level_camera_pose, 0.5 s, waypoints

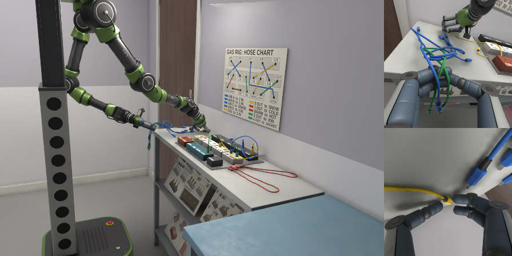R 79 475 1845, 19 70 69, -80 -30 52, 16, tips 0 -17 129, 12 16 130, -12 16 130. L -202 444 1738, 89 40 22, 32 -19 -93, 0, tips 0 4 129, 12 -2 131, -12 -3 130. Base. Camera 1334, 1 24 97, 100 -3 0
R520619711519570569420470552016t500500500i500500500m500500500 L450611685589540522532481407000t500500500i500500500m500500500 B500500500

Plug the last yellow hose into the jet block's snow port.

R520618711519570568421470553016t500501501i500501501m500501501 L450611684t500494496i500506497m500505497
